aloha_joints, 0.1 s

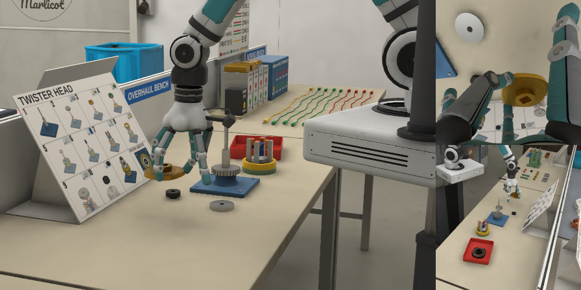R joints -29 25 120 1 33 -24, 456 226 106, 2 3 -100, 61 79 3, 86, tips 0 1 144, 95 -31 143, 45 60 147, -45 61 147, -96 -32 142. Torso joints 745. Camera -504 1169 490, 66 -71 -24, -73 -68 1
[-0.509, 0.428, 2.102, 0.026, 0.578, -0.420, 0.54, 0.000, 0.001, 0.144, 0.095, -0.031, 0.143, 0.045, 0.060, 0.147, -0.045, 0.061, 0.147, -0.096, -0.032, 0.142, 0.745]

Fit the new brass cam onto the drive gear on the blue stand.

[-0.476, 0.302, 2.120, 0.022, 0.677, -0.357, 0.45, 0.000, 0.017, 0.132, 0.100, -0.032, 0.140, 0.030, 0.044, 0.148, -0.029, 0.043, 0.148, -0.096, -0.031, 0.142, 0.746]
